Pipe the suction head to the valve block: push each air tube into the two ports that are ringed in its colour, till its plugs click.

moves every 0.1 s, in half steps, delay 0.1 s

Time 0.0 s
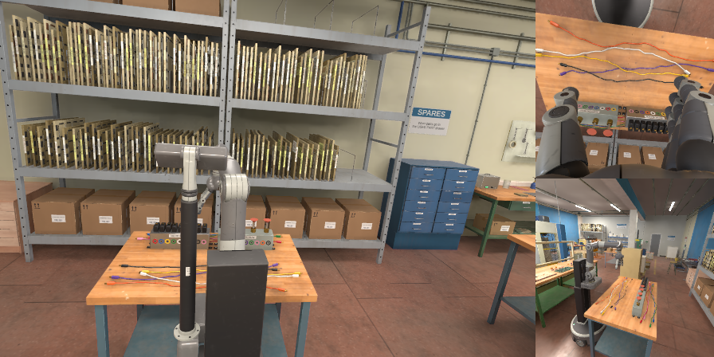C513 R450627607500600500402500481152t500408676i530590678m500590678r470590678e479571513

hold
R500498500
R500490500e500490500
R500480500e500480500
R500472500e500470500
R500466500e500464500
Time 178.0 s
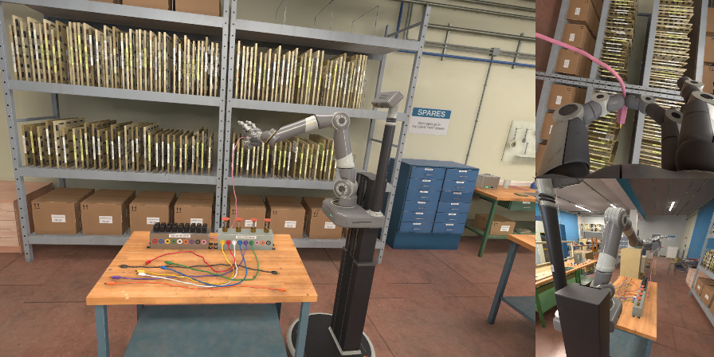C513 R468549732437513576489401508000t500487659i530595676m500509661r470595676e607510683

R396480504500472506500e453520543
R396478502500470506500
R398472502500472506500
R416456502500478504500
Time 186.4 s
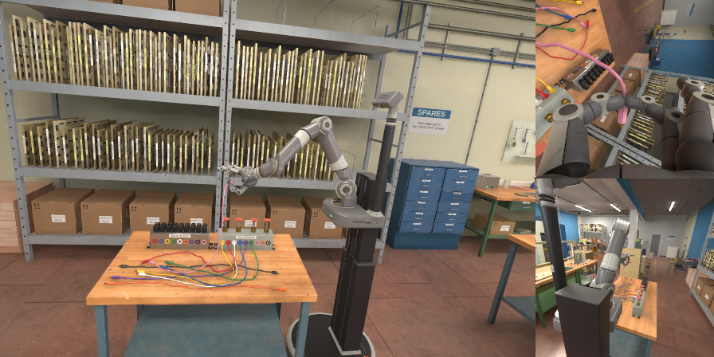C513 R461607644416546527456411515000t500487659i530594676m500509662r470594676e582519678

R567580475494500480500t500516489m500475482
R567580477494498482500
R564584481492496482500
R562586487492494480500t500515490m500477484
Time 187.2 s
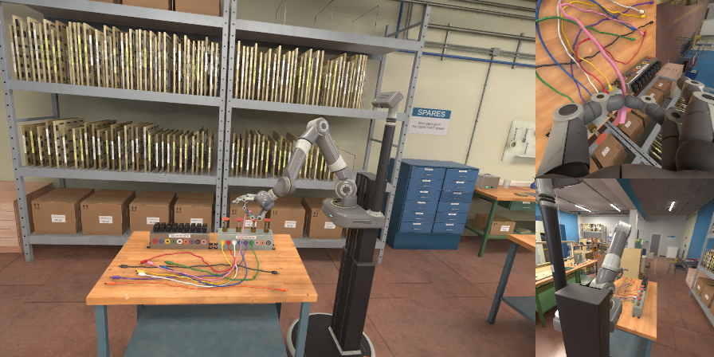C513 R489645637431570515432429517000t500487659i530594676m500509662r470594676e577522679

R546598517494478480500e463530539
R542598521494478480500e459536547
R537598527496476478500e455542553
R535598529498474478500e453550557
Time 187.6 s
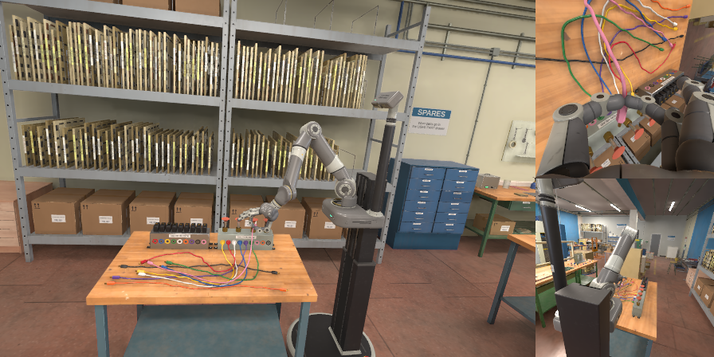C513 R499667641441581502419441507000t500487659i530594676m500509662r470594676e569529686

R533596533498476480500e455556559
R529596541498478480500e459560559
R523592551498480482500
R517586560500484486500
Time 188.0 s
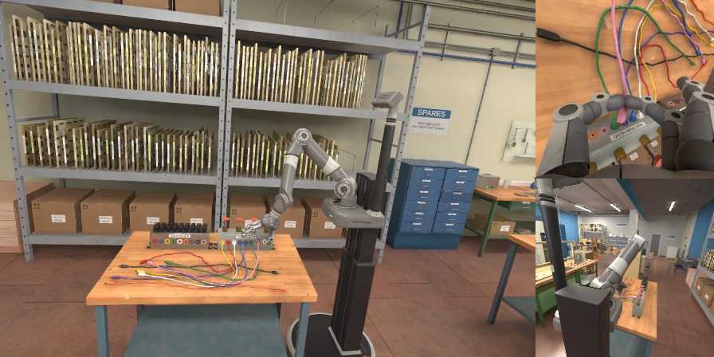C513 R506689649455589492411454492000t500487659i530594676m500509662r470594676e559541699

R509572564500490490500
R503560564500494492500
R497550564e495540552
R495542562500498496500e501536552
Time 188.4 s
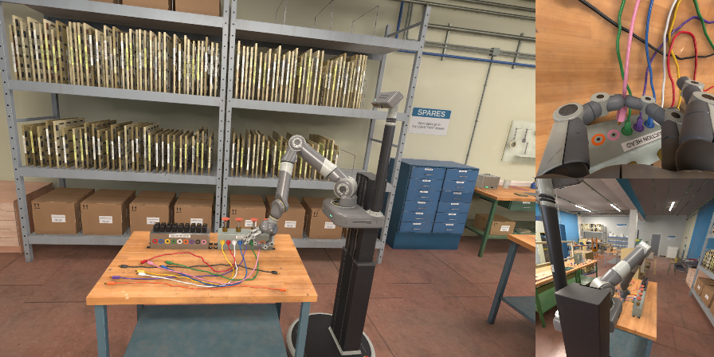C513 R507705662462592489409461485000t500487659i530594676m500509662r470594676e554552710

R493534554e501530540
R495526542
R498514522
R500504508
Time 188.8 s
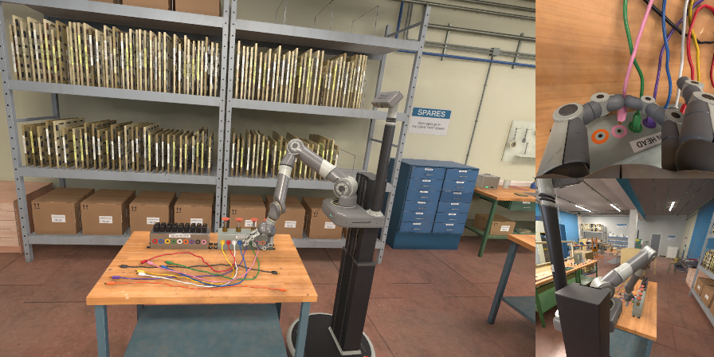C513 R506712673464592489409462484000t500487659i530594676m500509662r470594676e554559719

hold
hold
R500500502504498500500
R500500504508498500500
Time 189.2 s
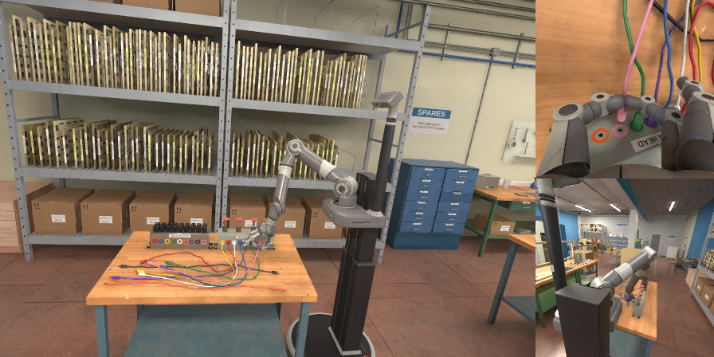C513 R506712673464592489409462484000t500487659i530594676m500509662r470594676e554560720

R500500504510498500500
R500500504510498500500
R502500504510498500500
R502500504508498502500
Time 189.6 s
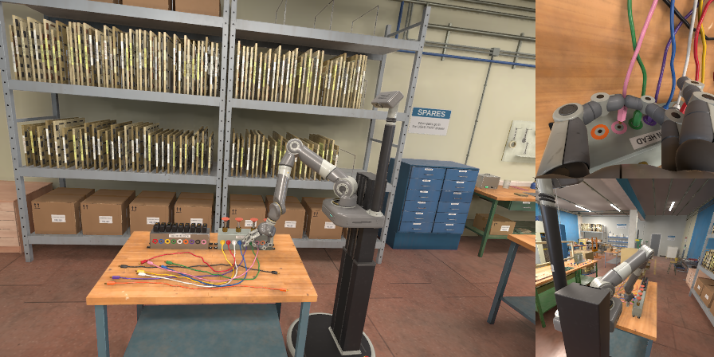C513 R506712675463593495409463480000t500487659i530594676m500509662r470594676e552558715

R500500506
R500500508502500500500
R500500510
R500500508
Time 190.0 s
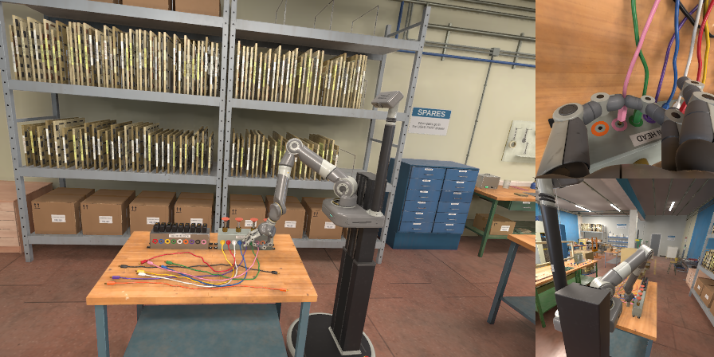C513 R506712676463593497410463478000t500487659i530594676m500509662r470594676e552558713

R500500508
R498500508
R498500506t500515490m500477484
Rt500512492i500502500m500480487r500501500
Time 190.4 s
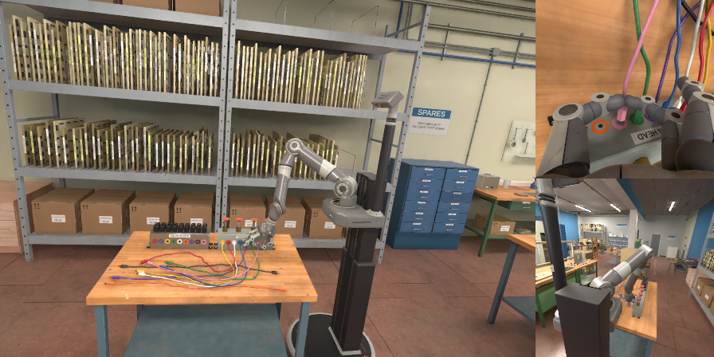C513 R506712677463593497410463478000t500487659i530594676m500509662r470594676e552558714

R500498504t500510494i500505498m500484490r500505498
Rt500508495i500508496m500487492r500508496
Rt500505497i500510495m500491495r500510495
R500500506500498500500i500512493m500492496r500512494
R500500514498496500500i500511494r500511494
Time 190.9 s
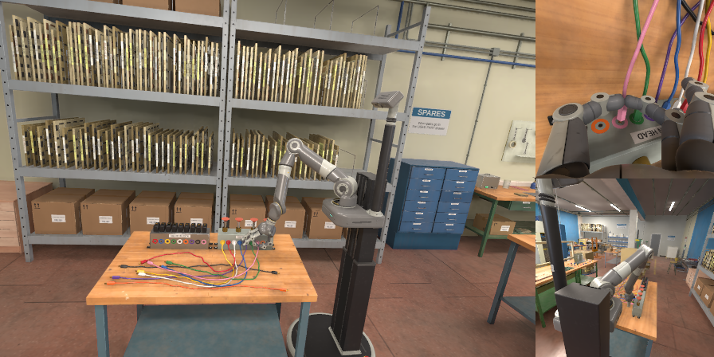C513 R506712677463593497410463478000t500487659i530602673m500509662r470602673e552557714

R498498520496498500500i500508495r500508495
R495498524i500505496r500505496
R495498524498500500500i500503497
R495500530i500503498r500503498
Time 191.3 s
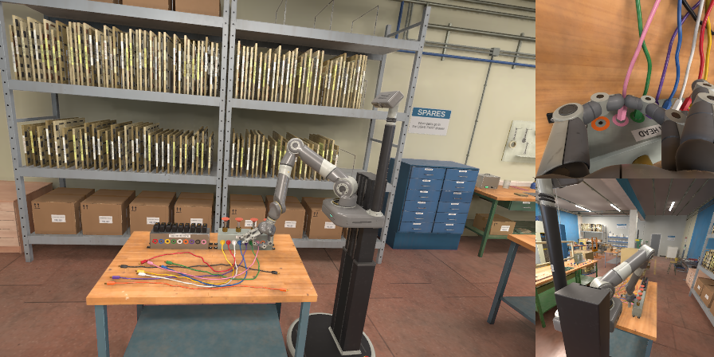C513 R506712679463593495410463477000t500487659i530613666m500509662r470613666e554557717

R493500534
R493500534
R493498538r500501499
Rm500492495r500502498
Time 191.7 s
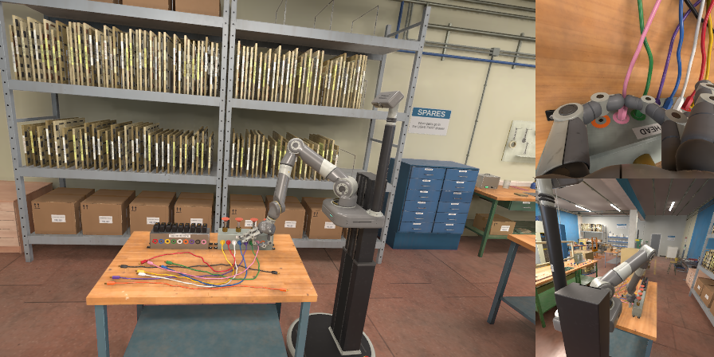C513 R506712681464593493410463476000t500487659i530616664m500509662r470617664e555557718

R493498534r500501499
R495498522r500499500e504500506
R498498510e502500502
R498498500e498500496
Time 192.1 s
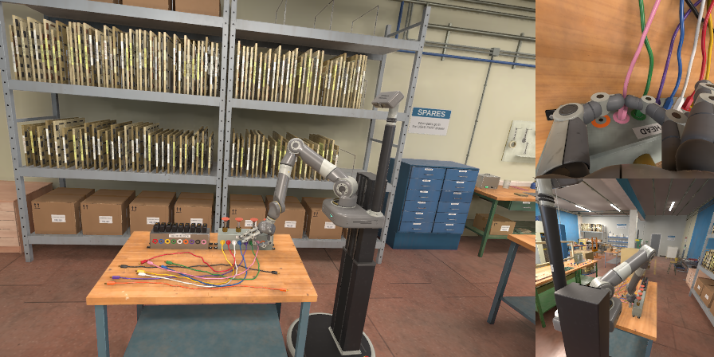C513 R506712681464593494410463476000t500487660i530616664m500510662r470617663e555557718

R500498494e496500492
R500498492e498500494
R500498490e498500496
hold
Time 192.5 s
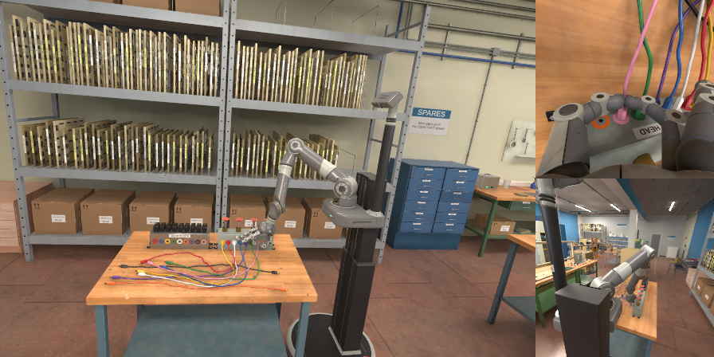C513 R506712680463593495410463477000t500487659i530616664m500509662r470616664e554558718

R502500492
R502500492
hold
Rt500504497i500501499r500501500
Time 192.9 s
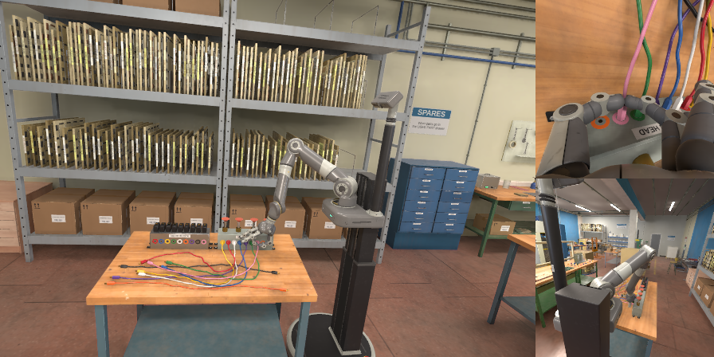C513 R506712680463593495410463477000t500487659i530616664m500509662r470616664e554558717

R500500496t500501498i500503497m500498497r500503498
R500500498t500495499i500507495m500505498r500506495
R500500498t500492500i500508494m500509499r500507494
R502494500t500493499m500510500
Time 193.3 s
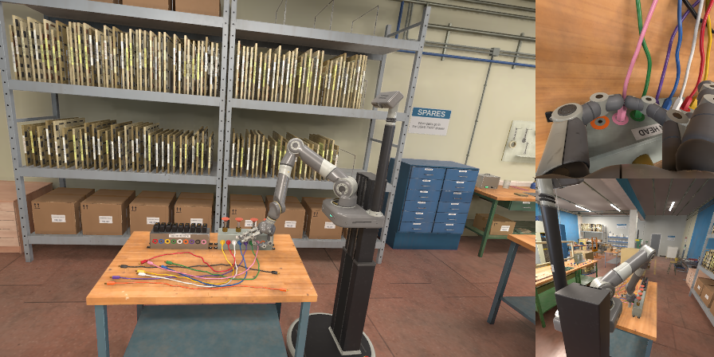C513 R506712680463593494410463477002t500485658i530621660m500511660r470620661e554558718

R512476492m500506500
R522460481
R529456467500506498500i500502498
R529464457502514498500
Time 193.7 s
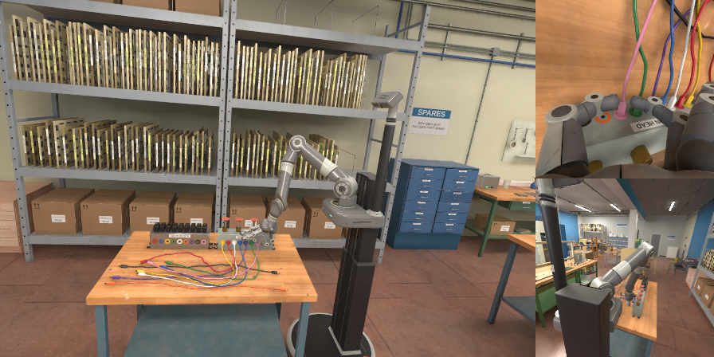C513 R509706677463593495410463478015t500480657i530623659m500518660r470624657e556553715

R523480449502524496500e491476442
R521492442500530494500e482488432
R521496438500534492500e480490420
R521496434502536492500e482494418
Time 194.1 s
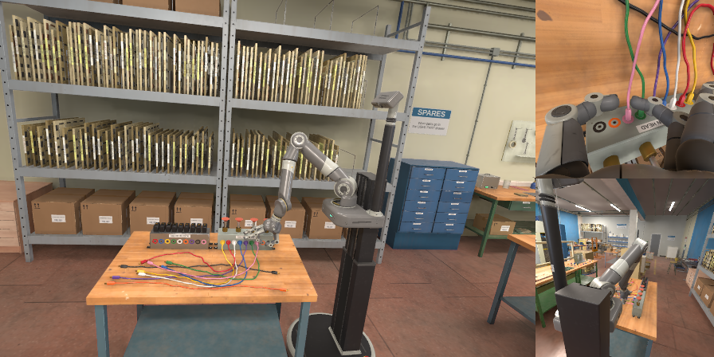C513 R514702666466594502406466495016t500479657i530623659m500519660r470624657e555547703

R521498432502538492500e484498422
R523498434500538492500
R521496436498538494500
R521496436498536494500
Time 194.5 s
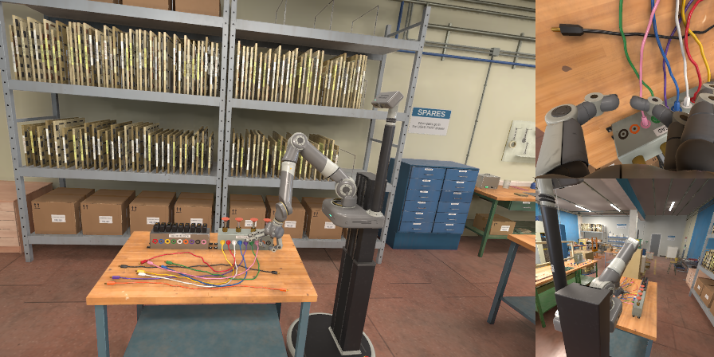C513 R519701651473596511407471523016t500479657i530623659m500519660r470624657e552546686

R523498436498536492500
R521498436498536492500e491510454
R521496436498536494500e491512460
R521496438498536494500
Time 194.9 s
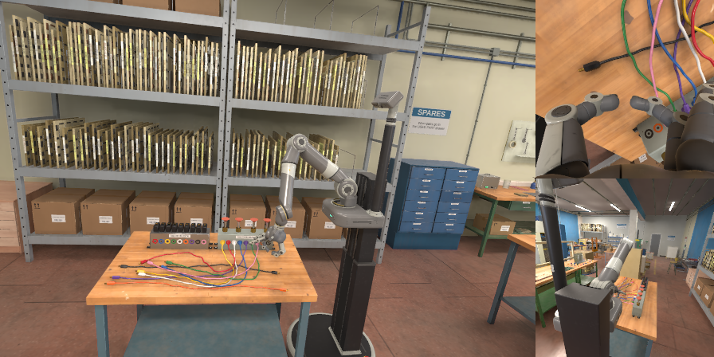C513 R524700637482597516416476549016t500479657i530623659m500519660r470624657e550547674

R521498436496536494500
R521498436496538494500
R521496438494538496500
R519496438494536496500
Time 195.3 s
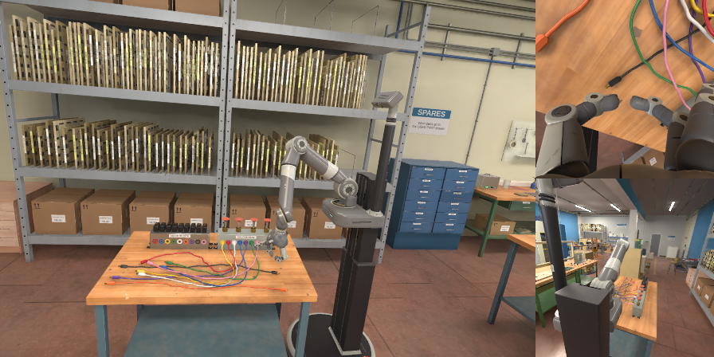C513 R529700623491598517433481572016t500479657i530623659m500519660r470624657e549549665

R521498438494536496500
R521498436494536496500
R521496438494536496500
R521496438494536496500
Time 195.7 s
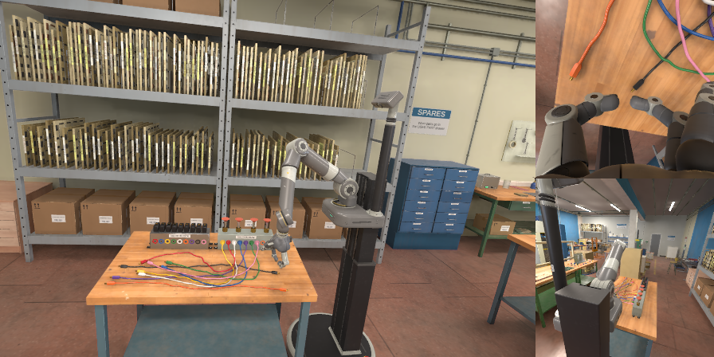C513 R534699609498599515455486588016t500479657i530623659m500519660r470624657e549551658

R521498438494536498500
R521498438492536498500
R521496440492536498500
R521496446494534498500
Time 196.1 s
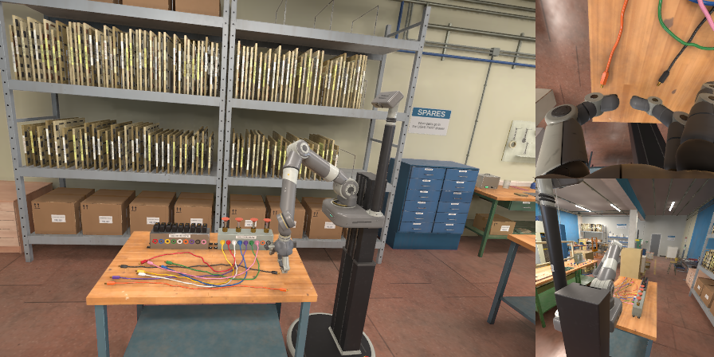C513 R539698596504599510482491598016t500479657i530623659m500519660r470624657e550553651

R517498456494526500500
R511500470496516500500
R504498486498508500500
hold
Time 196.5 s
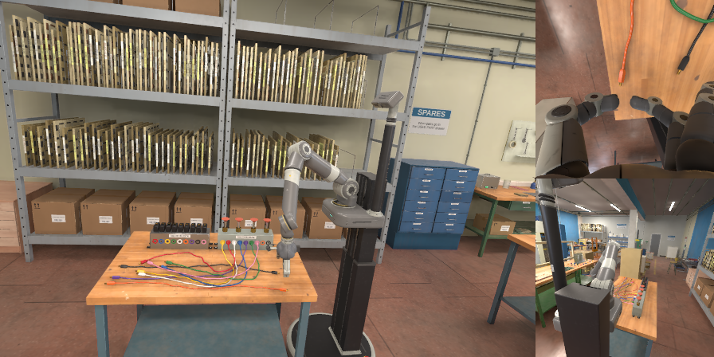C513 R542698587505600506499494600016t500479657i530623659m500519660r470624657e552553646

hold
hold
R490522502
R478548504498500500500
